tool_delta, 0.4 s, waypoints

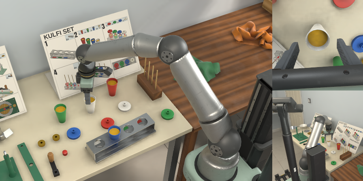R -154 1193 1122, 0 100 0, -1 0 -100, 72. Base. Camera 1299, 3 72 69, 100 -4 0

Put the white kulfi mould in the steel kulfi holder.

R502500534500500500500 B500500500
